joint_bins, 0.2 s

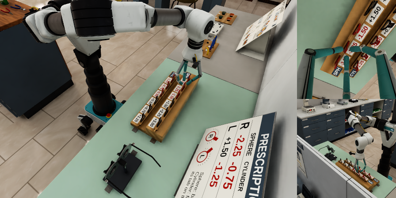R joints 117 10 -111 90 113 -75 -107, 597 61 974, 0 0 -100, -100 1 0, 20, tips 0 -17 199, 14 8 199, -14 8 199. Torso joints 316. Base. Camera 732 -533 1542, -31 55 -78, 85 52 3

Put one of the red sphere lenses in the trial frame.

128 128 128 128 128 128 128 30 128 128 128 128 128 128 128 128 128 128 128 128 128
